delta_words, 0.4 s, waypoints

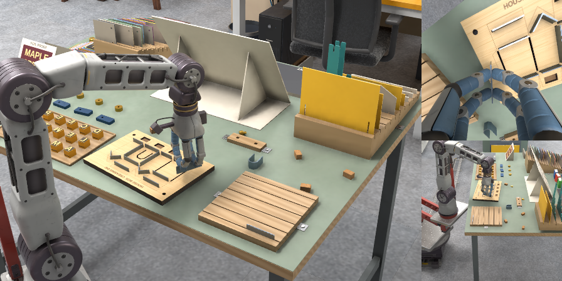R -79 853 1277, 0 100 -1, -46 1 89, 0, tips 18 -7 146, 18 6 146, -18 7 146, -18 -7 146. Base. Camera 1758, -1 53 85, 100 3 0

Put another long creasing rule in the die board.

R left 69 down 9 away 56 ccw 20 tipleft 1 open 1t500507497i500488494m500488495r500513494 B500500500
